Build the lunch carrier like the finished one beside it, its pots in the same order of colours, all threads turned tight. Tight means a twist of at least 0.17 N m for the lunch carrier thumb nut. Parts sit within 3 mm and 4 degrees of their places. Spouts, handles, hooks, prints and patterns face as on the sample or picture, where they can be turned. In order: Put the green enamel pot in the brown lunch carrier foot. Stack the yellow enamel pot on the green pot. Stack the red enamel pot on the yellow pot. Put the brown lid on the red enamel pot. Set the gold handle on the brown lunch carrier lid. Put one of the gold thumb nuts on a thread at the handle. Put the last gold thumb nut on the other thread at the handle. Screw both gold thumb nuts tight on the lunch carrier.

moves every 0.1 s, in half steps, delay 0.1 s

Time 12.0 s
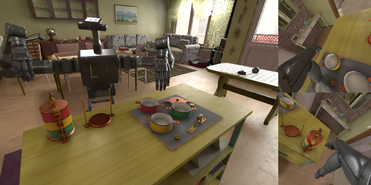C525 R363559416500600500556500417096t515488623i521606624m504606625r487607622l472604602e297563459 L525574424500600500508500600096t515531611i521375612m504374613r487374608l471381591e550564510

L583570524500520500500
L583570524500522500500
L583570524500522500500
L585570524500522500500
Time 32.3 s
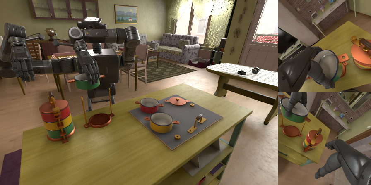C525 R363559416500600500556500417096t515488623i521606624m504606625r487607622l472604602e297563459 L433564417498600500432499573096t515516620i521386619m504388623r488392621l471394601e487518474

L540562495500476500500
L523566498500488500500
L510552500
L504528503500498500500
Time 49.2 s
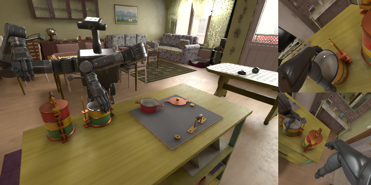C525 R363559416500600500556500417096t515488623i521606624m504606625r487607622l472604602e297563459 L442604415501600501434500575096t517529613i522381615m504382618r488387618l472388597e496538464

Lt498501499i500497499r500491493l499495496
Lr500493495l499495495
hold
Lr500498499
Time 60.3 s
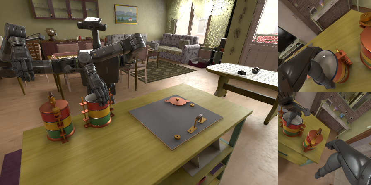C525 R363559416500600500556500417096t515488623i521606624m504606625r487607622l472604602e297563459 L441592415500600501434499575096t516518620i522386619m504388623r488391621l472395602e493526470

Lt499502498i500500499m500498498r500498499l500497498
Lt499502498i500499499m500498498r500498499l500497498
Lt499504497i499495496m500493495r500493496l500493495
Lt499509495i499490493m500491493r500491493l499488490
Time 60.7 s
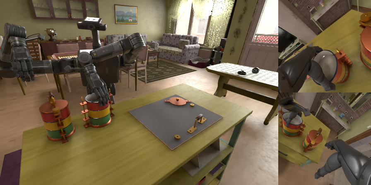C525 R363559416500600500556500417096t515488623i521606624m504606625r487607622l472604602e297563459 L441592415500600501434500575096t516522618i522385618m504385621r488388620l472393600e493526470

Lt497507496i500492494
Lt500504497i500497498r500492494
Ll500496496
L502496502i500501501
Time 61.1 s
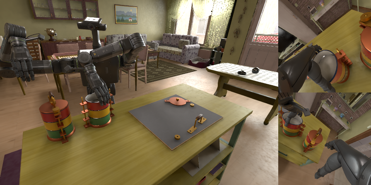C525 R363559416500600500556500417096t515488623i521606624m504606625r487607622l472604602e297563458 L441592415500600501434500575096t514529613i521377612m504377614r488378612l471383592e493526470

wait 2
L502496502
hold
L500494502
L500488502
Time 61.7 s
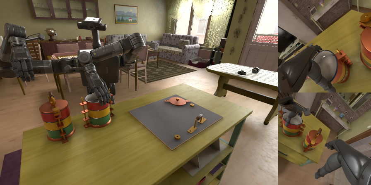C525 R363559416500600500556500417096t515488623i521606624m504606625r487607622l472604602e297563458 L441592415500600501434500575096t515529613i521377613m504377614r488376610l471381590e493525470

L501480504
L501466504
L502458502
L502462502
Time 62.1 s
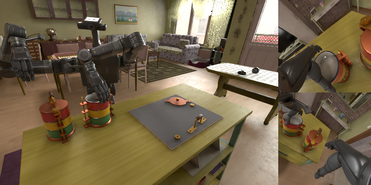C525 R363559416500600500556500417096t515488623i521606624m504606625r487607622l472604602e297563458 L441588415500600500434500575096t515529613i521377613m504377614r488376610l471381590e493524471

L502474502
L502486502
hold
hold
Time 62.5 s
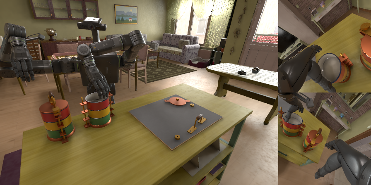C525 R363559416500600500556500417096t515488623i521606624m504606625r487607622l472604602e297563459 L441583415500600501434500575096t515529613i521377613m504377614r488376610l471381590e493522472

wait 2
Ri501500500r500492501l500499501
Ri502500500m501500500r500462496l502480507
Rm502500500r502438471l505448498
Ri502500500m502500500r502448450l507438471
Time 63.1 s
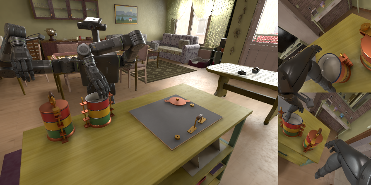C525 R363559416500600500556500417096t515488623i523605624m505606625r487579621l473591608e297563458 L441583415500600501434500575096t515529613i521377613m504377614r488376610l471381590e493522472

Rr503475452l505460452
hold
Rl500501483
Rl500501497
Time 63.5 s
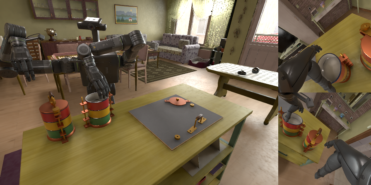C525 R363559416500600500556500417096t515488623i524605624m506606625r490540568l478538563e297563458 L441583415500600501434500575096t515529613i521377613m504377614r488376610l471381590e493522472

Rr500500499l501500498 Li500501501
Lt500497503i501504504m500502502r500509504l500501501
Rl500500499 Lt502491506i502509508m501508506r500541506l501520512
Lt501487508i502514509m502513509r501576481l505559511
Lt500487507i502513507m502514508r502569458l507575482
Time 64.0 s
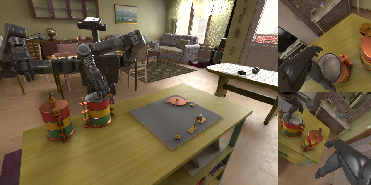C525 R363559416500600500556500417096t515488623i524605624m506606625r490540566l479539560e297563458 L441583415500600501434500575096t516524617i523383619m504382618r488405617l472394600e493522472

Lt501491504m501510505r501537453l505553458
Lr501509476l503520461
Lt499498501i500501501
Lr501500498
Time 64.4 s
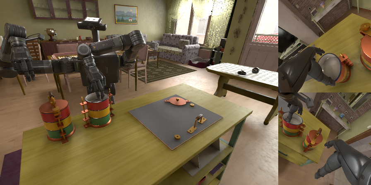C525 R363559416500600500556500417096t515488623i524605624m506606625r490540566l478539560e297563458 L441583415500600501434500575096t517512623i524393624m506394625r489460570l478461563e493522472

Lt499500500l500500498
Lr500500498
L502490502t500495502i500505501m500507501r500500497l500500499
L502476502t499489502i500510501m500512501r500500498
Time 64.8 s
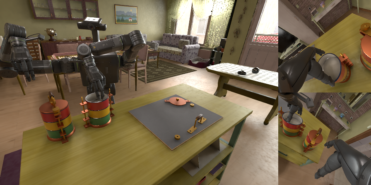C525 R363559416500600500556500417096t515488623i524605624m506606625r490540566l478539560e297563458 L441583415500600501434500575096t516512623i524396625m506394625r490460568l479461560e493522472

L509458506t499486501i500510500m500512500e499478516
L520438512500502500500t500489500i500507499m500511500
L539438520500504500500t500491500i500507499m500511500
L558456529500506500500t500489500i500511500m500512500
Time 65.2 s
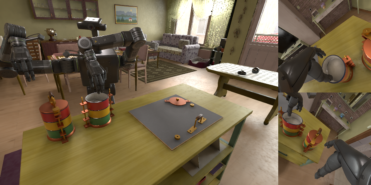C525 R363559416500600500556500417096t515488623i524605624m506606625r490540566l478539560e297563458 L443573416500600501434500575073t515497625i524408626m506410626r490460566l479461560e494519475

L579484537500508500500t500488500i500511500m500511500
L595508544500510500500i500505500m500505500e594508550
L603526548500512500500t500498500i500505500m500503500e601516558
L603532550500512500500t500502500i500501500e600526563
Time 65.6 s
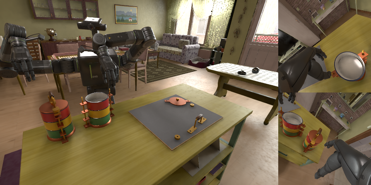C525 R363559416500600500556500417096t515488623i524605624m506606625r490540566l478539560e297563458 L460572423500600500439500579050t515485625i524419626m506421626r490460566l479461560e510518484

L603532550500510500500t500495499i500504499m500505499r500500499l500500499e595534567
L603534548500510500500t500499500i500502500m501501500e592542574
L603532548500512500500t500494499i500504499m500503499e588546584
L603534548500512500500t500501500i500500501m500498500e581554588
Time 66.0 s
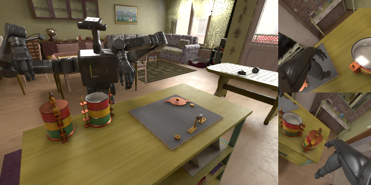C525 R363559416500600500556500417096t515488623i524605624m506606625r490540566l478539560e297563459 L481579433500600500446500584045t515483624i524423625m506424625r490460566l478461559e530524499

L603532548500510500500i500499500l500500501e572558595
L605536550500510500500e564564604
L603534550500510500500t500501500
L603532548500510498500
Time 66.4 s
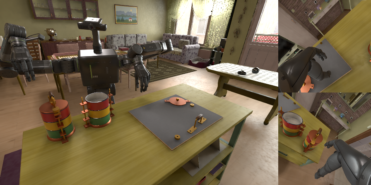C525 R363559416500600500556500417096t515488623i524605624m506606625r490540566l478539560e297563459 L503586442500600500453500588046t515484624i524423625m506423625r490460566l478461560e546537518

L605534548500510498500
L605534548500512500500
L603532548500512500500
L603532548500510500500
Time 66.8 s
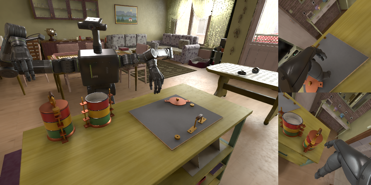C525 R363559416500600500556500417096t515488623i524605624m506606625r490540566l478539560e297563459 L524594452500600500460500592047t515484624i524423625m506422625r490460566l478461560e553553541

L603532548500510500500
L603534548500512498500
L601534547500512498500
L601534545500510498500
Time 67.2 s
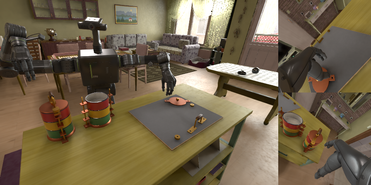C525 R363559416500600500556500417096t515488623i524605624m506606625r490540566l478539560e297563459 L545601462500600500467500594047t515484624i524423625m506422625r490460566l478461560e552566559

L595534544500510500500e479534545
L584532538500510500500e486528532
L564534528498508500500e488524522
L537538517500504498500
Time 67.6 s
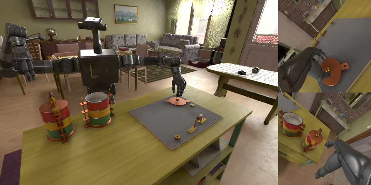C525 R363559416500600500556500417096t515488623i524605624m506606625r490540566l478539560e297563459 L564608470499600500474500596047t515484624i524423625m506422625r490460566l478461560e548573569

L515530507
L504516503
L500504500
hold
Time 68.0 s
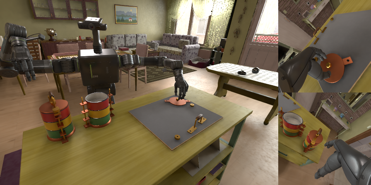C525 R363559416500600500556500417096t515488623i524605624m506606625r490540566l478539560e297563459 L568613472500600500475500597047t515484624i524423625m506422625r490460566l478461560e547575571

hold
hold
hold
L496498497
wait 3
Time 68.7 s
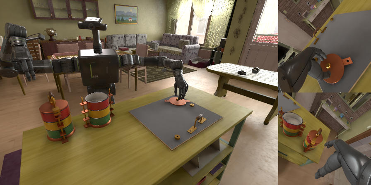C525 R363559416500600500556500417096t515488623i524605624m506606625r490540566l478539560e296563459 L567613471500600500475500597047t515484624i524423625m506422625r490460566l478461560e547575570

L500508500t500497500i500502500m500502500
L500520500t500492500i500508500m500508500
L500524500t500488500i500512500m500512500
L500518500t500489500i500512500m500512500
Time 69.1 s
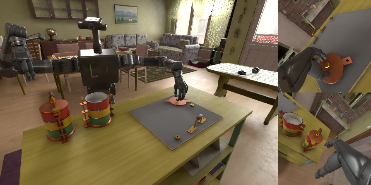C525 R363559416500600500556500417096t515488623i524605624m506606625r490540566l478539560e297563459 L567616471500600500475500597037t515479624i524428625m506427625r490460566l478461560e547575571

L500510500t500490500i500510500m500510500
Lt500498499i500502499m500502499l501500499
Lt501489497i499505498m500505498r500499498l501499498
Lt502480493i498509497m500509496r500500497l501500497
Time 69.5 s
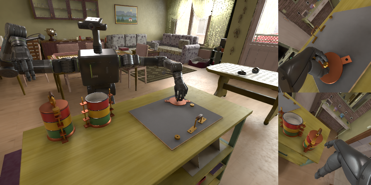C525 R363559416500600500556500417096t515488623i524605624m506606625r490540566l478539560e297563459 L567618471500600500475500597018t515470624i524437625m506437625r490460565l479461559e547575571

Lt503475491i498512496m500512495r500500497l501500497
L498498500t502477491r500500497l501500497
Lt502476491i498513496m499512495r500500497
Lr500500497l500500498
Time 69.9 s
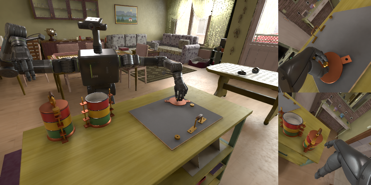C525 R363559416500600500556500417096t515488623i524605624m506606625r490540566l478539560e297563459 L567618471500600500475500597014t515467623i524438625m507439624r490460562l479461556e547575571

Lr500500497l500500498
L500496500l500500498
L500484500
L496470499i498513495r499499498l500499498
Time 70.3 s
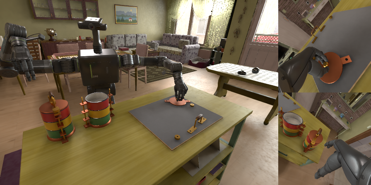C525 R363559416500600500556500417096t515488623i524605624m506606625r490540566l478539560e297563459 L567618471500600500475500597014t515467624i523439625m506439624r491460558l479461553e547575571

L485448493500498500500
L468430486500496500500
L444430475500492500500r500498499l500499499
L423440465500488500500
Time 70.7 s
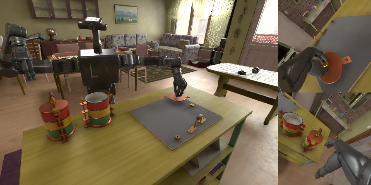C525 R363559416500600500556500417096t515488623i524605624m506606625r490540566l478539560e297563459 L563607469500600500473500596013t515467624i523439625m506439624r490459557l479460552e548574569

L410450459500486500500
L404456458500484500500
L402460457500484500500
L402458457500484500500
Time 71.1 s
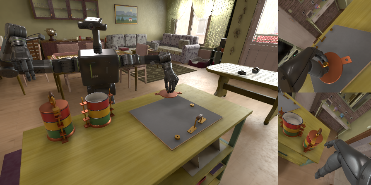C525 R363559416500600500556500417096t515488623i524605624m506606625r490540566l478539560e297563459 L545598461500600500463500593013t515467624i523439625m506439624r490458556l478459551e551567561

L402458457500484502500e508434416
L402458457500484502500e502424413
L402456457500484500500
L402458457500484500500
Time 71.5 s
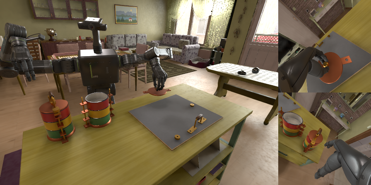C525 R363559416500600500556500417096t515488623i524605624m506606625r490540566l478539560e297563459 L525589452500600500453500588013t515467624i523439625m506439624r490458556l478459551e553554544

L402458457500484502500
L402458457500484502500e458420397
L402458457500484502500e446420398
L402458457500484500500e435426400
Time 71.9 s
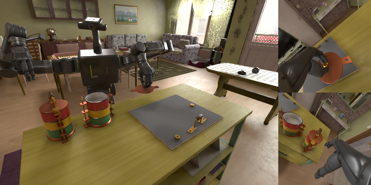C525 R363559416500600500556500417096t515488623i524605624m506606625r490540566l478539560e297563459 L504581443500600500443500582013t515467624i523439625m506439624r490458556l478459551e548538523

L402458457500484500500e430436406
L404458460500484500500e421442412
L404458460500484502500e413446421
L404458460498484502500
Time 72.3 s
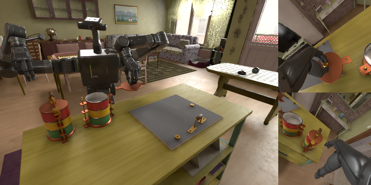C525 R363559416500600500556500417096t515488623i524605624m506606625r490540566l478539560e297563459 L484573434500600500434500575013t515467624i523439625m506439624r490458556l478459551e533524503

L406456460498484500500
L406456460500484500500
L404458460500484500500
L406464460500484502500e391478451
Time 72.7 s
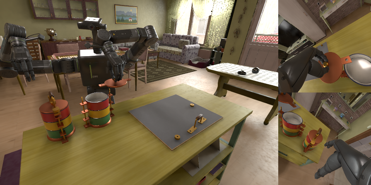C525 R363559416500600500556500417096t515488623i524605624m506606625r490540566l478539560e297563459 L464565425500600500425500567013t515467624i523439625m506439624r490458556l478459551e513516489

L411478463498486502500
L423498467498488500500
L441526477500490500500
L463550483
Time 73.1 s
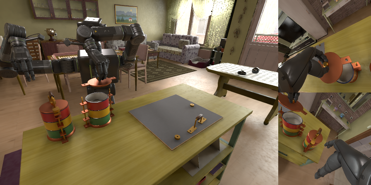C525 R363559416500600500556500417096t515488623i524605624m506606625r490540566l478539560e297563458 L446562417500600500419500559013t515467624i523439625m506439624r490458556l478459551e493514479

L481554492498496500500e487540463
L492544499
L500524502
L502508502
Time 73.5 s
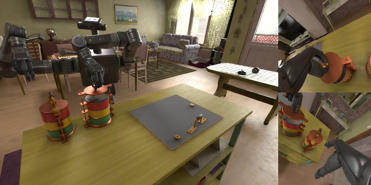C525 R363559416500600500556500417096t515488623i524605624m506606625r490540566l478539560e297563458 L442573415500600500418500557013t515467624i523439625m506439624r490458556l478459551e488520472

L501500504
hold
hold
L502496502
hold
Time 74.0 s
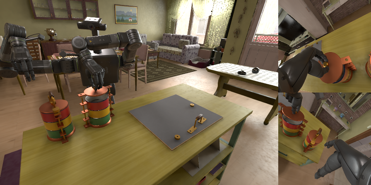C525 R363559416500600500556500417096t515488623i524605624m506606625r490540566l478539560e297563459 L442574415500600500418500557013t515467624i523439625m506439624r490458556l478459551e488521472

hold
hold
L503496507
hold
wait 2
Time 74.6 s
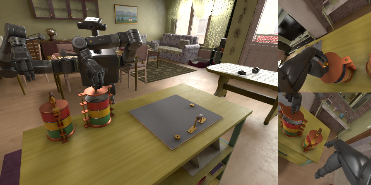C525 R363559416500600500556500417096t515488623i524605624m506606625r490540566l478539560e297563459 L442574416500600500418500557013t515467624i523439625m506439624r490458556l478459551e489521472

L501500504500498502500
L499506504
L499510504498498502500
L501512504498498500500
L502510502
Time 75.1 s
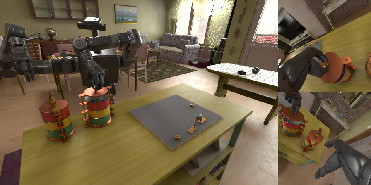C525 R363559416500600500556500417096t515488623i524605624m506606625r490540566l478539560e297563459 L442575416499600499417500556013t515467624i523439625m506439624r490458556l478459551e489521472

L502510502
L502506502
hold
L502498502
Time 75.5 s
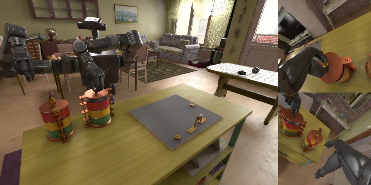C525 R363559416500600500556500417096t515488623i524605624m506606625r490540566l478539560e297563459 L442578416500600499417500555013t515467624i523439625m506439624r490458556l478459551e489522471

hold
hold
L502504502
L502510502
L501516504
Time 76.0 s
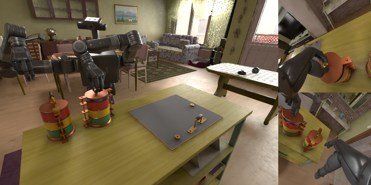C525 R363559416500600500556500417096t515488623i524605624m506606625r490540566l478539560e297563459 L442579416500600499417500555013t515467624i523439625m506439624r490458556l478459551e489523471

L499518504e502516490
L500516502
L502510502
L502502502
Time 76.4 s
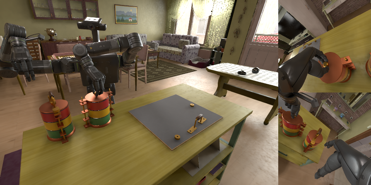C525 R363559416500600500556500417096t515488623i524605624m506606625r490540566l478539560e297563459 L442583416500600499417500555013t515467624i523439625m506439624r490458556l478459551e490525469

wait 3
Lt501488497i499507498m500506498
Lt501500500i500500501m500501500
L502496502t500501500i500499500m500499500
L502494502t500501500i500498500m500498500
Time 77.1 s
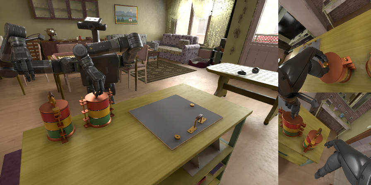C525 R363559416500600500556500417096t515488623i524605624m506606625r490540566l478539560e297563459 L442583416500600499417500555016t515469624i524438626m506439625r490458556l478459551e490525469

L502484502t500501499i500498499m500498499
L506470503t500502500i500497500m500497500
L518454503t500509500i500492500m500492500r500500503l500500502
L534448502t500512501i500489501m500489501r500501504l500501503
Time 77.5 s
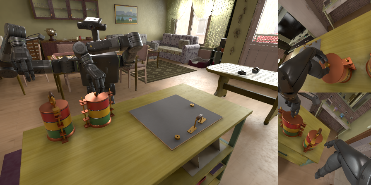C525 R363559416500600500556500417096t515488623i524605624m506606625r490540566l478539560e297563459 L442579416500600499417500555021t515471624i524435625m506435625r490458556l478459551e490524470

L559462499500502500500t500509500i500491500r500503504l501502506
L582484497500504500500m500495500r500501505
L601506494500506500500r500501505l500500503e578508529
L609516494r500500504l500500502e581512533
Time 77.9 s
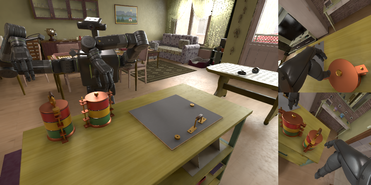C525 R363559416500600500556500417096t515488623i524605624m506606625r490540566l478539560e297563459 L455573415500600499418500557042t515482624i524425625m506425625r490460562l479461557e499523474

L613520495500504500500l500500502e581520533
L613522497500506500500e580524537
L613522497500506500500r500500501e574524540
L613522497500506500500
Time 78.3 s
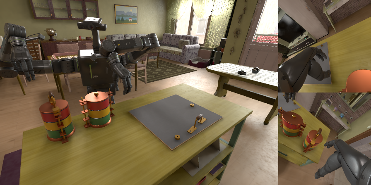C525 R363559416500600500556500417096t515488623i524605624m506606625r490540566l478539560e297563459 L478578413499600499420500560042t515482624i524424625m506425625r490460565l478461559e516526481

L613522495
L613524495500504498500
L613524495500506498500
L613522495500506500500e549530544
